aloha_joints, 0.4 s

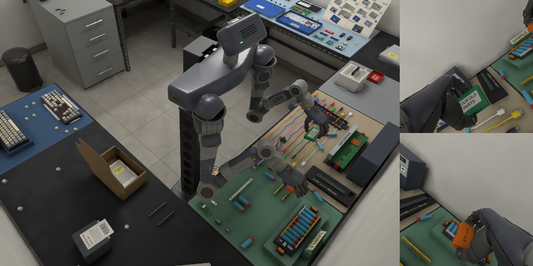R joints 41 28 -67 124 4 -88 36, 468 -108 971, 22 9 -97, 98 2 22, 57, tips 15 11 124, 20 84 126, 4 83 125, -12 79 122, -28 80 109. L joints 49 11 -35 134 21 -94 -8, 419 223 981, 20 -3 -98, -97 14 -21, 49, tips 15 -13 124, 21 -77 126, 4 -77 125, -13 -77 122, -28 -73 109. Torso joints 589. Base. Camera 519 -914 2075, -37 55 -75, 81 59 3
[0.847, 0.185, -0.618, 2.339, 0.358, -1.639, -0.145, 0.51, 0.015, -0.013, 0.124, 0.021, -0.077, 0.126, 0.004, -0.077, 0.125, -0.013, -0.077, 0.122, -0.028, -0.073, 0.109, 0.710, 0.483, -1.163, 2.163, 0.069, -1.544, 0.629, 0.59, 0.015, 0.011, 0.124, 0.020, 0.084, 0.126, 0.004, 0.083, 0.125, -0.012, 0.079, 0.122, -0.028, 0.080, 0.109, 0.589, 0.000, 0.000, 0.000]

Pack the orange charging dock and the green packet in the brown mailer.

[0.898, 0.193, -0.673, 2.338, 0.364, -1.634, -0.134, 0.36, 0.015, -0.023, 0.123, 0.021, -0.072, 0.125, 0.004, -0.071, 0.124, -0.013, -0.077, 0.122, -0.028, -0.074, 0.109, 0.709, 0.484, -1.162, 2.163, 0.069, -1.544, 0.630, 0.44, 0.016, 0.029, 0.122, 0.020, 0.076, 0.125, 0.004, 0.075, 0.124, -0.012, 0.077, 0.122, -0.028, 0.080, 0.109, 0.589, -0.027, 0.008, -0.191]
